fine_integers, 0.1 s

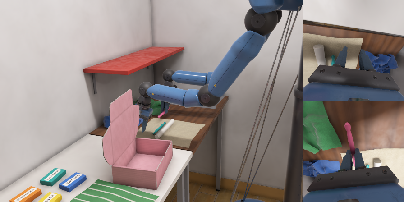R 626 -129 50, 16 -1 -99, -99 0 -16, 14. L 647 158 54, 26 -5 -96, 97 0 26, 38. Base. Camera -22 1369 642, 42 -86 -31, -90 -42 -5
62576,-12946,5013,-21374,21413,-1833,1350,64713,15784,5399,20640,20539,2160,3837,0,0,0

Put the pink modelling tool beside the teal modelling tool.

62096,-8450,4975,-21365,21384,-1796,0,64724,15786,5390,20638,20536,2158,3837,-9,-1,1
